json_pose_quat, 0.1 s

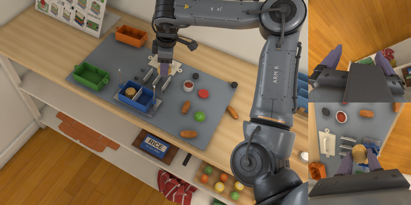R 92 -718 1043, 0 0 -100, 40 92 0, 40. L 385 -76 772, 0 0 -100, 0 -100 0, 94. Base. Camera 360 -93 1794, -20 -53 -82, -95 32 2
{"right": {"position": [0.092, -0.718, 1.043], "rotation": [0.002, -0.206, -0.979, 0.001], "gripper": 0.040}, "left": {"position": [0.385, -0.076, 0.772], "rotation": [0.000, -1.000, 0.000, -0.001], "gripper": 0.094}, "base": [0.000, 0.000, 0.000]}

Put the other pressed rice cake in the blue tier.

{"right": {"position": [0.139, -0.712, 1.060], "rotation": [0.002, -0.325, -0.946, 0.001], "gripper": 0.038}, "left": {"position": [0.385, -0.076, 0.771], "rotation": [0.000, -1.000, 0.000, 0.000]}}
